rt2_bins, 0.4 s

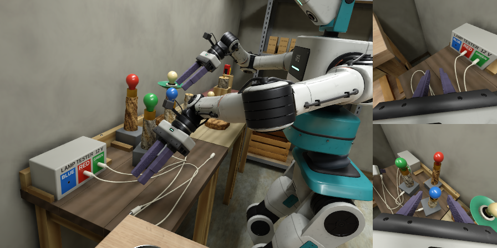R 542 -121 1019, 63 31 -71, 44 -90 0, 82. L 559 324 845, 50 51 -70, 72 -70 1, 31. Base. Camera 368 910 1239, 12 -93 -35, -98 -17 10

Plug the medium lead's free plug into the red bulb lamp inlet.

0 128 128 128 128 128 128 93 103 129 106 127 130 173 194 128 128 128
